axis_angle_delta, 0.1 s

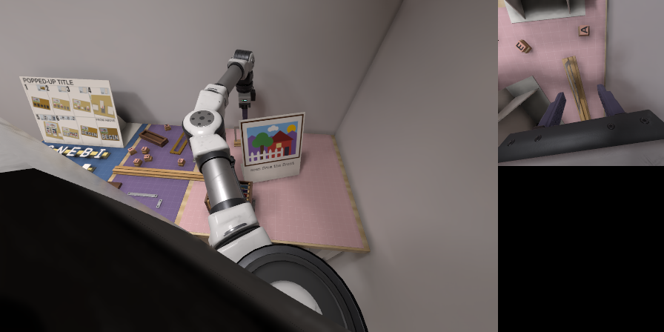R 821 370 151, 0 0 -100, 86 51 0, 60. Base. Head 28 51. Camera 237 36 626, 55 29 -78, 47 -88 0

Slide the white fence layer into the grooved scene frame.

position: -1.3 -0.8 -1.4; rotation: -0.42 0.79 0.45 1.1; gripper: 2.1
base: 0.0 0.0 0.0
